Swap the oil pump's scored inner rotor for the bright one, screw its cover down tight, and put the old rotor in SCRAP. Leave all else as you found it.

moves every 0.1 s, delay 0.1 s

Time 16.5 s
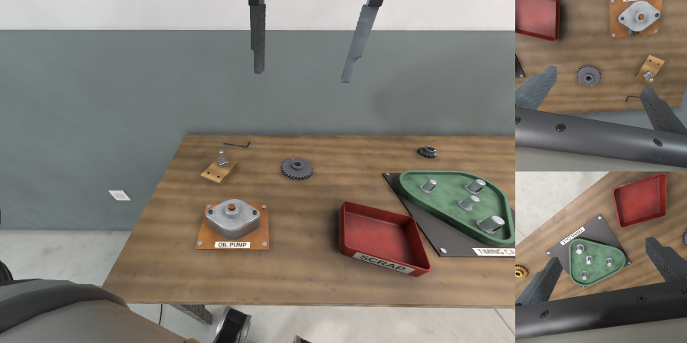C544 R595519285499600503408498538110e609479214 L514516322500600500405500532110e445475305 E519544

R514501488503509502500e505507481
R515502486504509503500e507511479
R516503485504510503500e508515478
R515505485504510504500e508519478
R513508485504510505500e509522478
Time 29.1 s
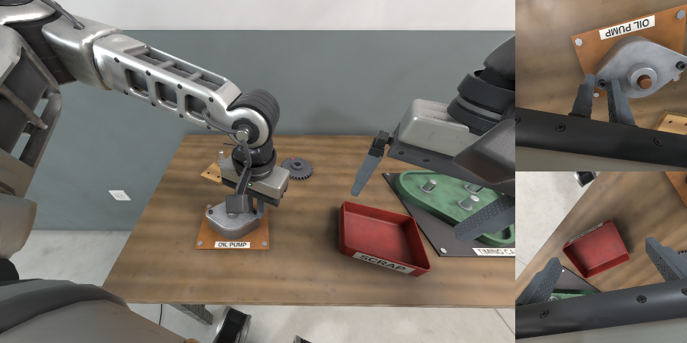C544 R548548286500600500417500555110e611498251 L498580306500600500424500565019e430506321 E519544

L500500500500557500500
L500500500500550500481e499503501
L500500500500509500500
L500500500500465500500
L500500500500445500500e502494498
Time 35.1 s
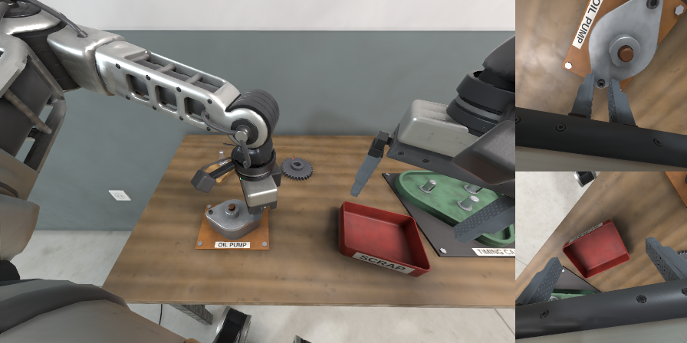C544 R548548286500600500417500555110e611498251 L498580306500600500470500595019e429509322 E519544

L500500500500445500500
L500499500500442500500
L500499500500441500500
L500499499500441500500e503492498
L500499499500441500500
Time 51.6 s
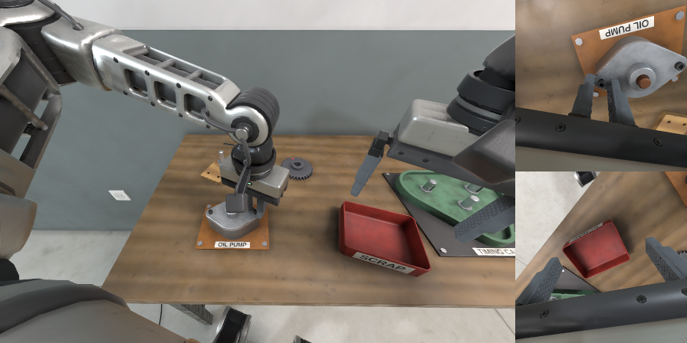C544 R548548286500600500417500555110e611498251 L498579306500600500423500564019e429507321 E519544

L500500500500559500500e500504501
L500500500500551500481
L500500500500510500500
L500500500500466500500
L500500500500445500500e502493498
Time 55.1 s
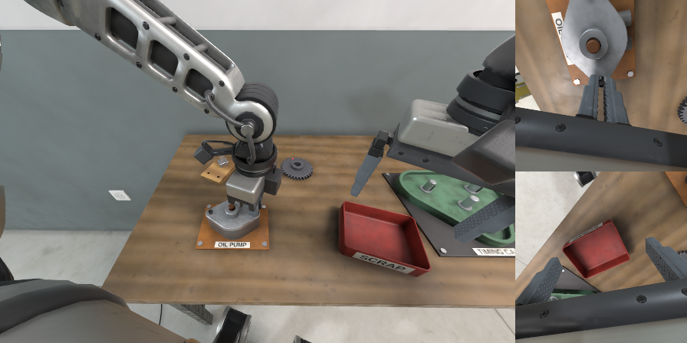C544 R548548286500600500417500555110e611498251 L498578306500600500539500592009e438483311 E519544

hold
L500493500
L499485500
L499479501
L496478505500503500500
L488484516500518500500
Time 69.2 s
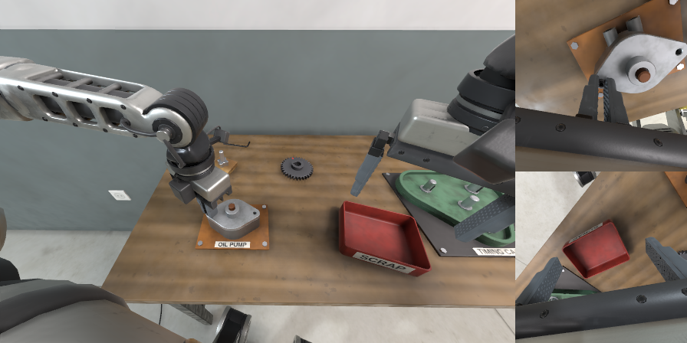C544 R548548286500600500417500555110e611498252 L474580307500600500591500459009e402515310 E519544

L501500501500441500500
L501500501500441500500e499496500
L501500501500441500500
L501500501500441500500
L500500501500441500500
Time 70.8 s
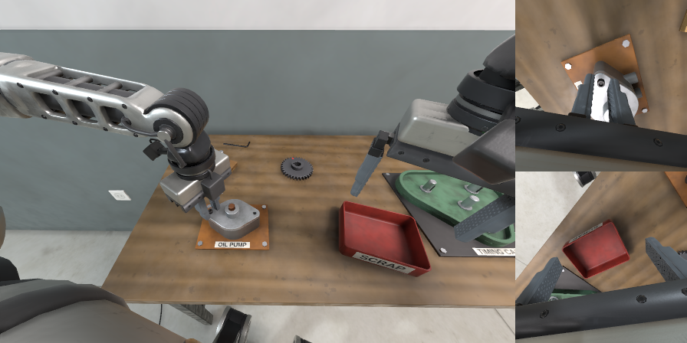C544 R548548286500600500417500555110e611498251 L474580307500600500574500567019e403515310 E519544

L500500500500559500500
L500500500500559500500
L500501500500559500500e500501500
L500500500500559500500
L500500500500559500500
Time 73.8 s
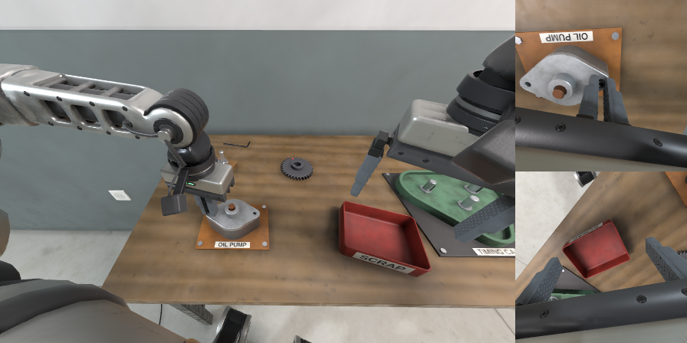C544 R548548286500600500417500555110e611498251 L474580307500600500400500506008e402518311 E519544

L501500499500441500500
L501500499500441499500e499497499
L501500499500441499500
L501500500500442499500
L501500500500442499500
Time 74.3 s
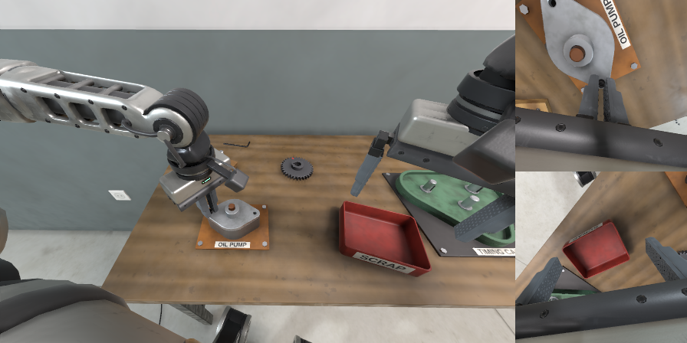C544 R548548286500600500417500555110e611498251 L474580307500600500450500413008e402517310 E519544

L501500500500441499500e499497499
L501500500500441499500
L501500500500441500500
L501500500500441500500
L501500500500441500500e500496500
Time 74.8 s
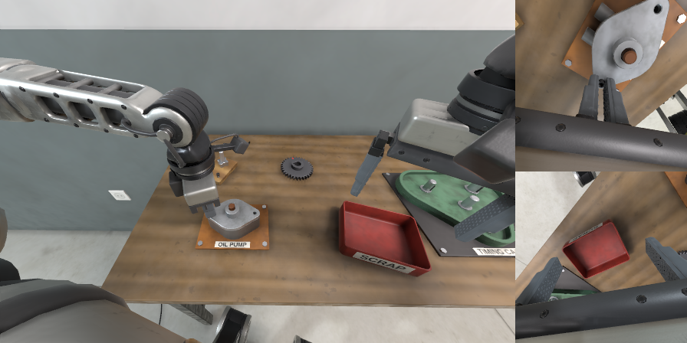C544 R548548286500600500417500555110e611498251 L474580307500600500555500416008e403516310 E519544

L501500500500441499500
L501500500500441500500
L501500500500441500500
L501500500500441500500e500497500
L501500500500441500500
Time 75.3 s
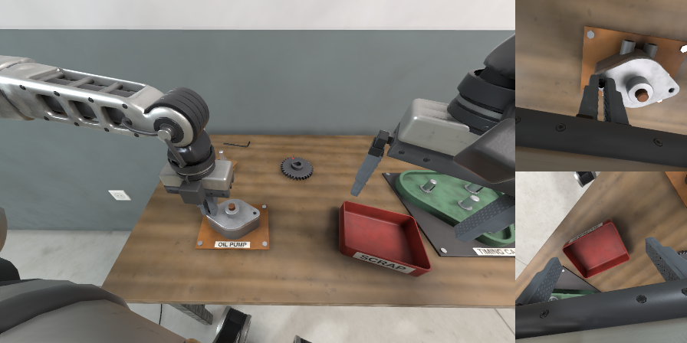C544 R548548286500600500417500555110e611498251 L474580307500600500599500512008e403515310 E519544

L501500500500441500500
L500500500500441500500e499496499
L500500500500445500500
L500500500500466500500
L500500500500488500500
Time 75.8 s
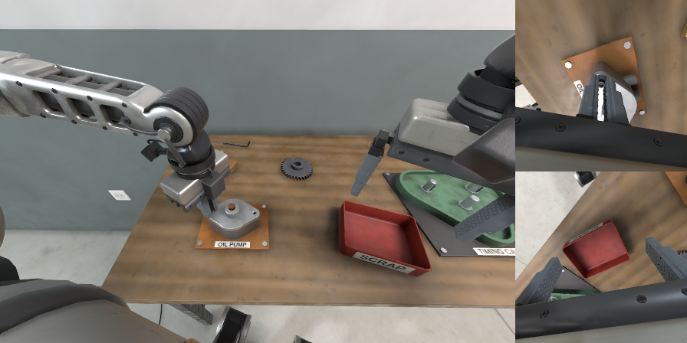C544 R548548286500600500417500555110e611498251 L474580307500600500540500592008e403514310 E519544

hold
hold
L500500500500525500511
L500500500500549500500
L500500500500558500500e499500500
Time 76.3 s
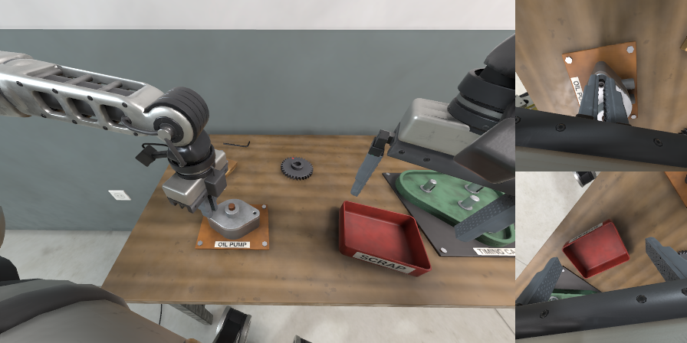C544 R548548286500600500417500555110e611498251 L474580307500600500558500581019e403514310 E519544

L500500500500559500500
L500500500500559500500
L500500500500559500500
L500500500500559500500e499500500
L500500500500559500500
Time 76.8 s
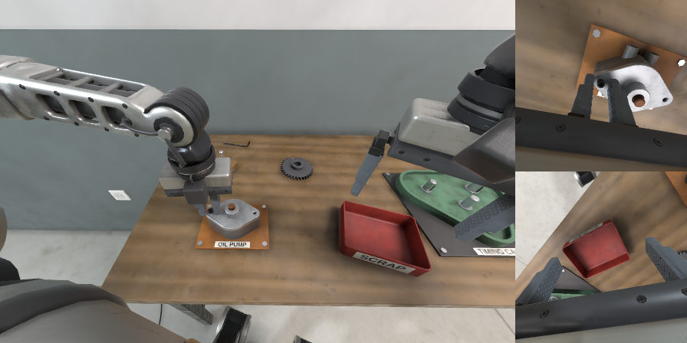C544 R548548286500600500417500555110e611498251 L474580307500600500599500485019e403515310 E519544

L500500500500558500500
L500500500500558500500e499501500
L500500500500559500500
L500500500500559500500
L500500500500559500500e500502500
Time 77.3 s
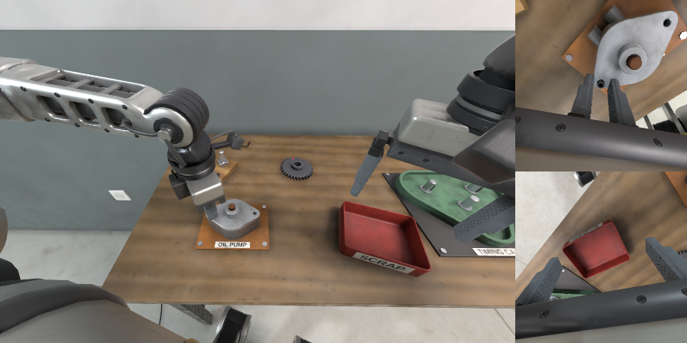C544 R548548286500600500417500555110e611498252 L474580307500600500531500405019e402517311 E519544

L500500500500559500500
L500500500500559500500e501500500
L500500500500559500500
L500500500500559500500
L500501500500558500500e501501500
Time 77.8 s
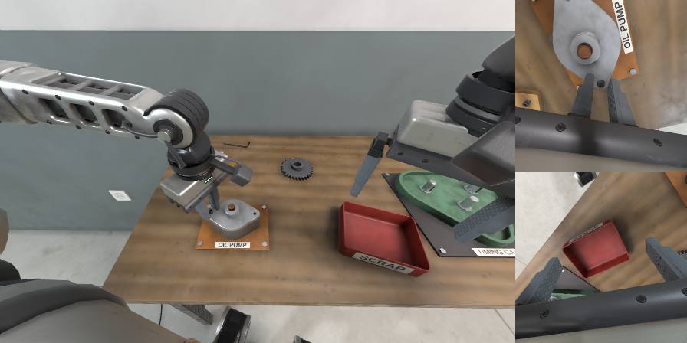C544 R548548286500600500417500555110e611498252 L474580307500600500428500430019e402518311 E519544

L500500500500558500500
L500500500500559500500
L500500500500559500500e502501500
L500500500500559500500
L500500500500559500500
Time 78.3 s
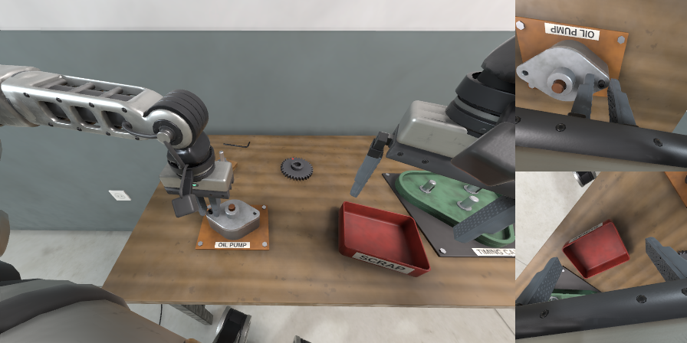C544 R548548286500600500417500555110e611498251 L474580307500600500405500532019e402518310 E519544

L500500500500559501500e500499501
L500500501500558501500
L500500500500550500481
L500500500500510500500
L500500500500466500500e501498500
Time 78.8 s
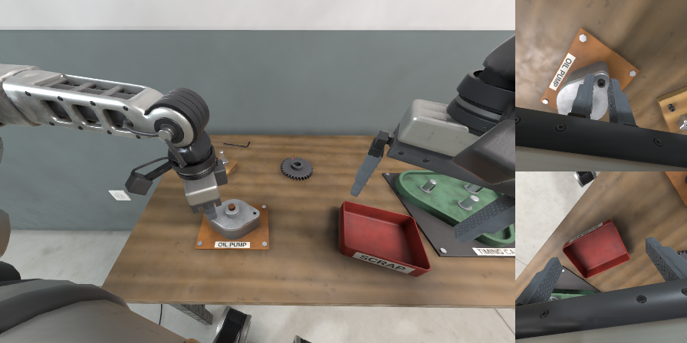C544 R548548286500600500417500555110e611498251 L474580307500600500473500596009e402519311 E519544

L500500500500445500500
L500500500500441500500
L500500500500441500500e502498500
L500500500500441500500
L500500499500441500500
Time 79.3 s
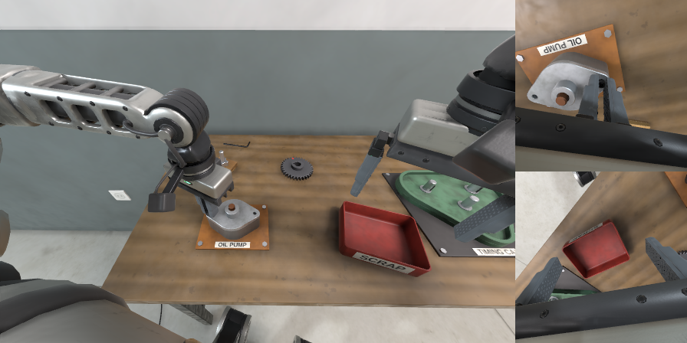C544 R548548286500600500417500555110e611498251 L474580307500600500404500527009e402518311 E519544

L501500499500441500500e500496500
L501500499500442500500
L501500499500442500500
L501500499500441499500
L501500500500441499500e499497499
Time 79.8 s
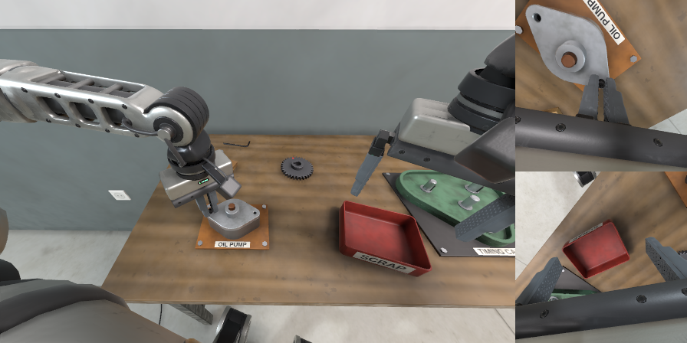C544 R548548286500600500417500555110e611498251 L474580307500600500432500426009e402517310 E519544

L501500500500441499500
L501500500500441500500
L501500500500441500500
L501500500500441499500e500497499
L501500500500441499500
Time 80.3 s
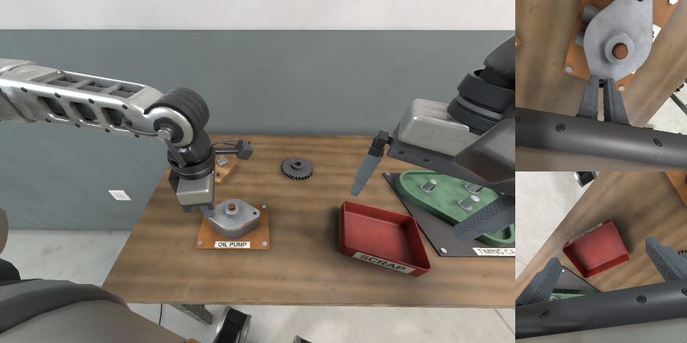C544 R548548286500600500417500555110e611498252 L474580307499600500536500407009e402516310 E519544

L501500500500441500500
L501500500500441500500e500496500
L501500500500441500500
L501500500500441500500
L501500500500441500500
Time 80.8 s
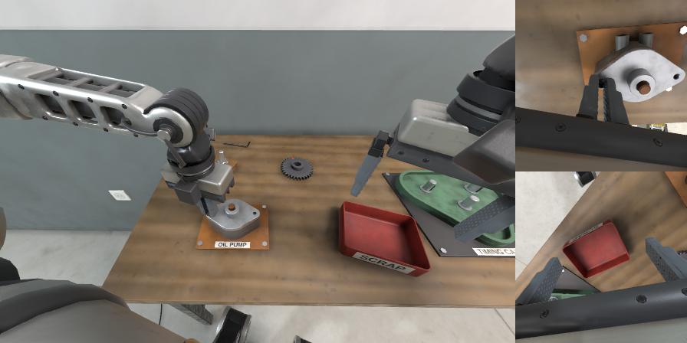C544 R548548286500600500417500555110e611498252 L474580307500600500600500491009e403515310 E519544

L501500500500442500500e500497500
L501500500500442500500
L500500500500441500500
L500500500500445500500
L500500500500465500500e500496499
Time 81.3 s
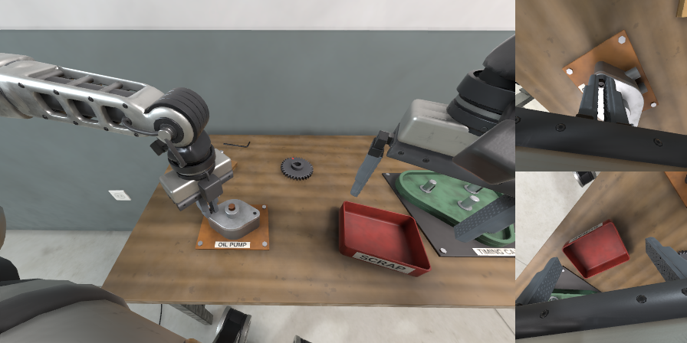C544 R548548286500600500417500555110e611498251 L474580307500600500554500584009e403515310 E519544

hold
hold
hold
L500500500500525500510
L500500500500549500500
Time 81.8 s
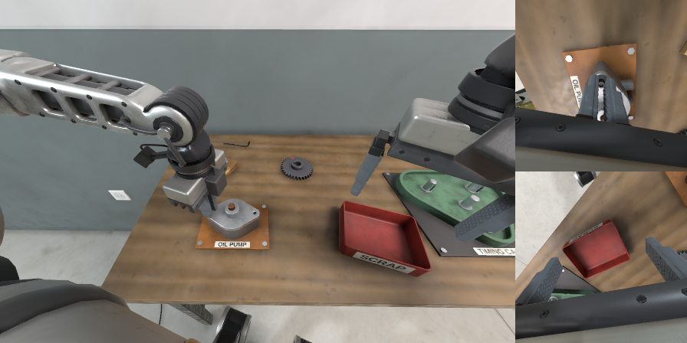C544 R548548286500600500417500555110e611498251 L474579307500600500540500592009e403514310 E519544

L500500500500558500500
L500500500501558500500e499500500
L500500500500559500500
L500500500500559500500
L500500500500559500500
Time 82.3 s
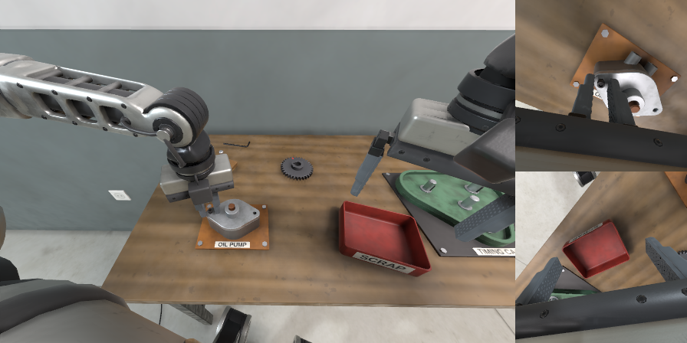C544 R548548286500600500417500555110e611498252 L474580307500600500600500507019e403515310 E519544

L500500500500559500500e500500500
L500500500500559500500
L500500500500559500500
L500500500500558500500e500501500
L500500500500558500500
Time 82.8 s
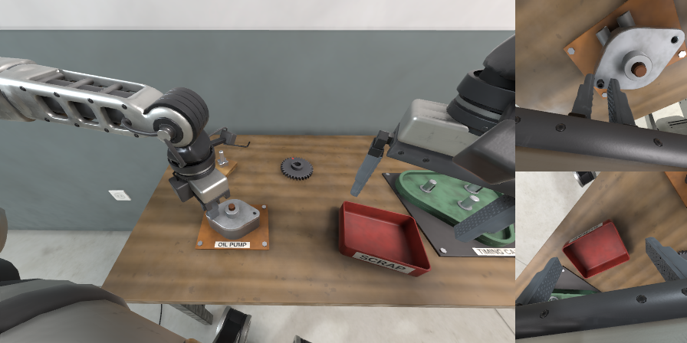C544 R548548286500600500417500555110e611498251 L474580307500600500551500414019e402516310 E519544

L500500500500559500500
L500500500500559500500e500500500
L500500500500559500500
L500500500500559500500
L500500500500559500500
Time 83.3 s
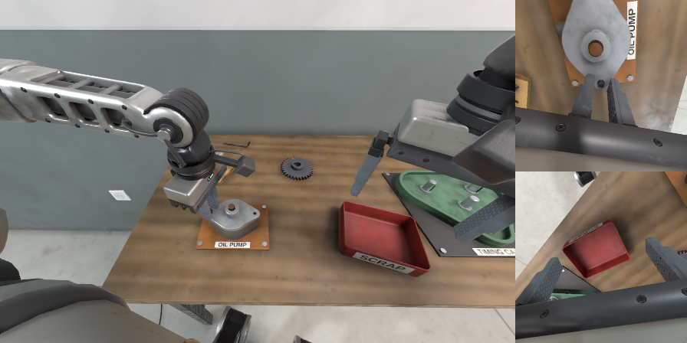C544 R548548286500600500417500555110e611498252 L474580307500600500446500416019e402517311 E519544

L500500500500559500500e500501500
L500500500500559500500
L500500500500559500500e501500500
L500500501500558500500
L500500500500558500500
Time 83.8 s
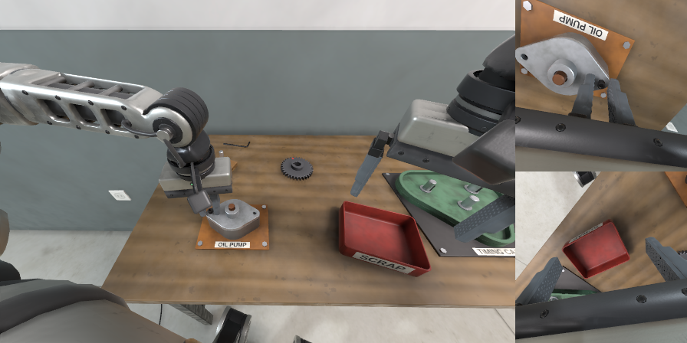C544 R548548286500600500417500555110e611498251 L474580307500600500401500511019e402518311 E519544

L500500500500559500500e501500500
L500500500500559500500
L500500500500559500500
L500500500500551500481e500500500
L500500500501510500500
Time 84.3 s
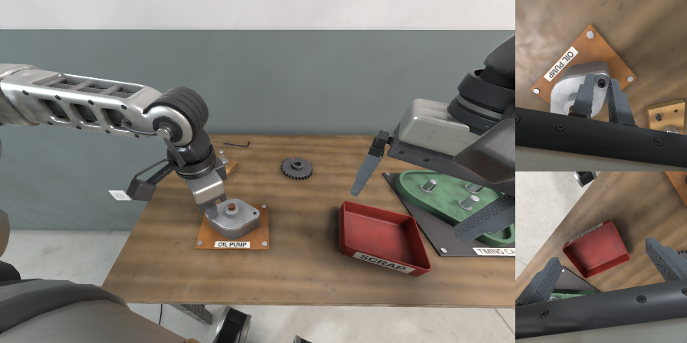C544 R548548286500600500417500555110e611498251 L474580307500600499464501593016e402518310 E519544

L500500500500466500500
L500500500500445500500
L500500500500441500500e500497500
L500500500500441500500
L501500500500441500500
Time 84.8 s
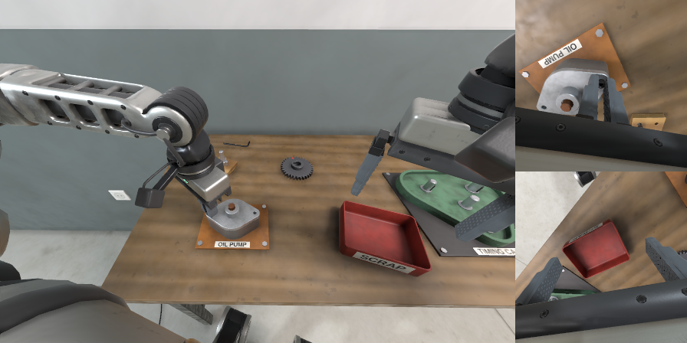C544 R548548286500600500417500555110e611498251 L474580307500600500412500548009e402518311 E519544

L501500500500441500500e502497501
L501500500500441500500
L501500500500441500500
L501500500500441499500e500498499
L501500500500441499500
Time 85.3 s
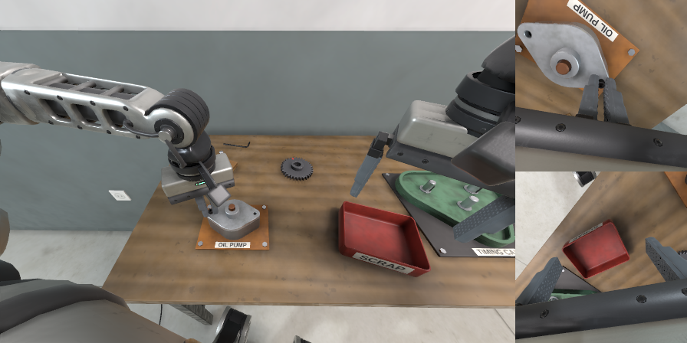C544 R548548286500600500417500555110e612498252 L474580307499600500418500442009e402517311 E519544

L501500500500441499500
L501500500500441499500
L501500500500442500500e501496500
L501500500500442500500
L501500500500441500500
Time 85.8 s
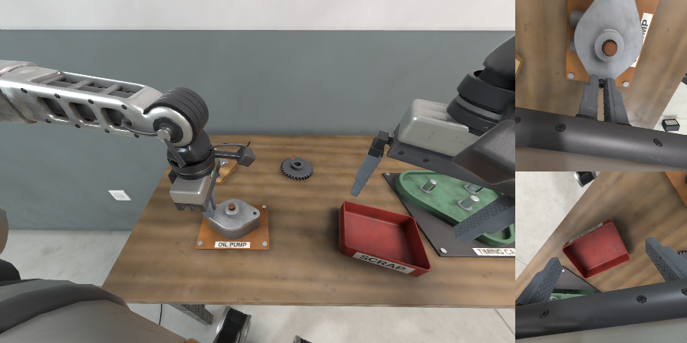C544 R548548286500600500417500555110e611498251 L474579307499600500514500401009e403516310 E519544

L501500500500441499500
L501500500501441499500e500496499
L501500500500441500500
L501500500500441500500
L501500500500441500500
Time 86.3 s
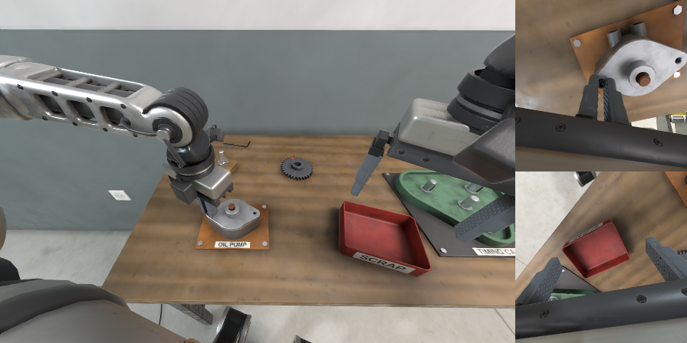C544 R548548286500600500417500555110e611498252 L474580307500600500595500469009e403515310 E519544

L501500500500441500500e499496500
L501500500500441500500
L501500500500441500500
L501500500500441499500
L501500500500445499500e500497499
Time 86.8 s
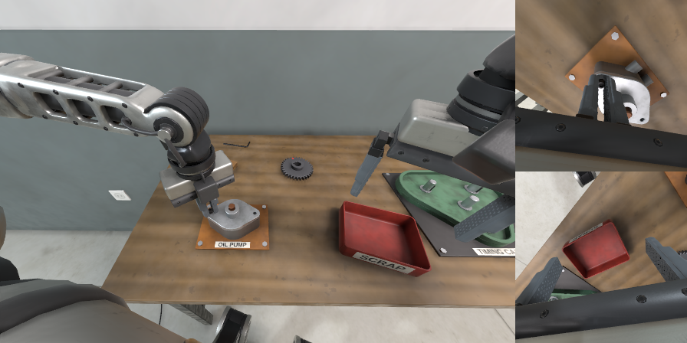C544 R548548286500600500417500555110e611498251 L474580307500600500570500571009e403515310 E519544

L500500500500466500500
L500500500500488500500
hold
hold
L500500500500525500510
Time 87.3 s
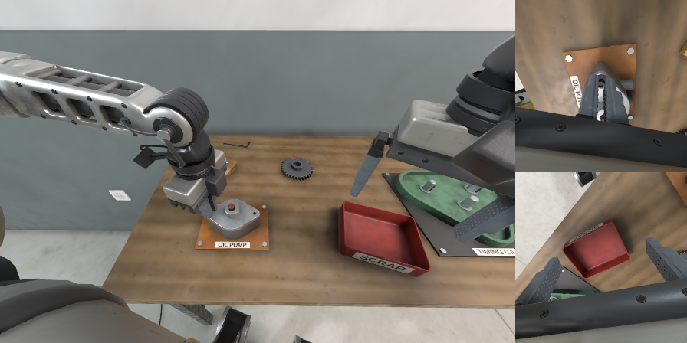C544 R548548286500600500417500555110e611498252 L474580307500600500535500594009e403514310 E519544

L500500500500549500500
L500500500500558500500e500501500
L500500500500559500500
L501500500500559500500
L500500500500559500500e500501500
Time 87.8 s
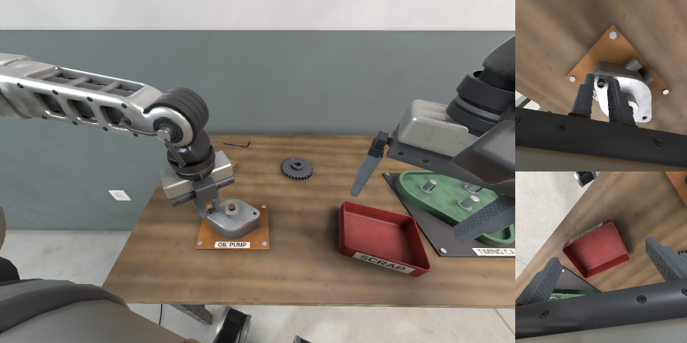C544 R548548286500600500417500555110e611498252 L474580307500600500596500529019e403515310 E519544

L500500500500559500500
L500500500500559500500
L500500500500559500500e499501500
L500500500500558500500
L500500500500558500500
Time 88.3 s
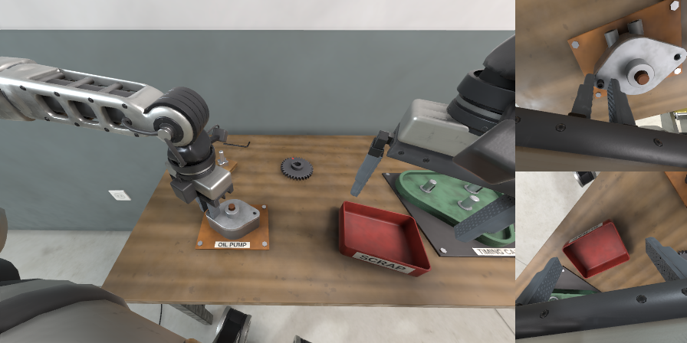C544 R548548286500600500417500555110e611498251 L474580307500600500569500427019e403516310 E519544

L500500500500559500500e499501500
L500500500500559500500
L500500500500559500500
L500500500500559500500e499501500
L500500500500559500500
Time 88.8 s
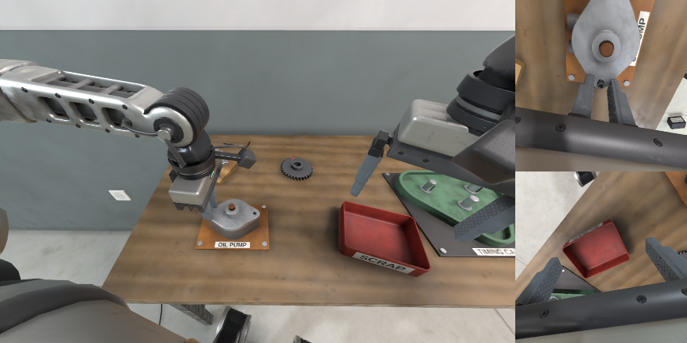C544 R548548286500600500417500555110e611498251 L474580307500600500466500406019e402517311 E519544

L500500500500559500500
L500501500500559500500e501501500
L500500500500559500500
L500500500500559500500
L500500500500559500500e500500500
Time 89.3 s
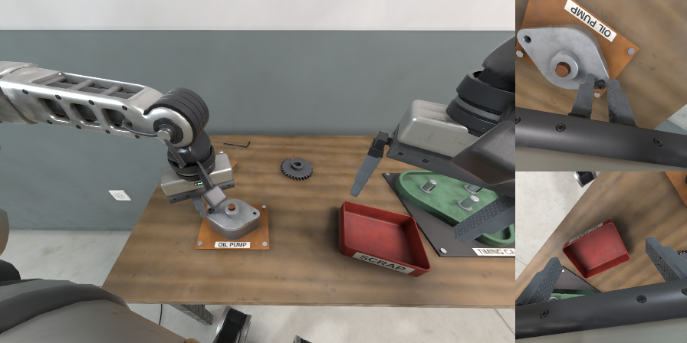C544 R548548286500600500417500555110e611498252 L474580307500600500401500489019e402518311 E519544

L500500500500559500500
L500500500500559500500
L500500500500559500500
L500500500500558500500e501499500
L500500500500550500481
